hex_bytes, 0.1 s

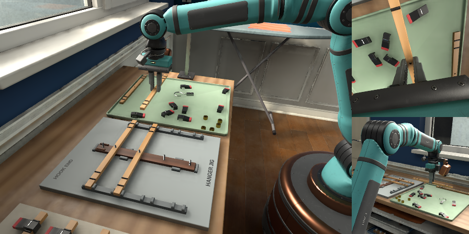R -59 382 779, 0 100 0, -97 0 24, 14. Base. Camera 467, 2 55 84, 100 -4 0

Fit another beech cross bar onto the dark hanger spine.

90F7977FF800800800FF9800800800
